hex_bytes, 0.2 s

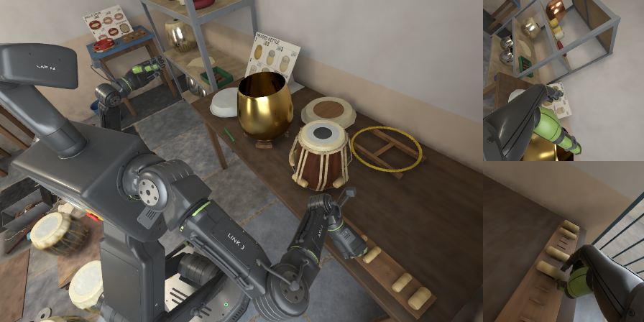R 236 793 268, 19 97 12, 54 0 -84, 5, tips 15 34 124, 15 64 125, 7 44 71, -10 40 63, -21 39 57. L -384 330 845, 96 -11 27, 25 -17 -95, 96, tips 15 12 123, 21 -106 124, 4 -106 125, -13 -107 122, -28 -104 102. Base. Camera 821, -13 74 66, 98 17 0

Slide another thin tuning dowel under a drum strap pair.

81A7B172887E82C858FFF8008008008008008008018017F28008007EF7FE8027F27FF7FC801800800800000800800800800800800800800800800800800800800800800800800
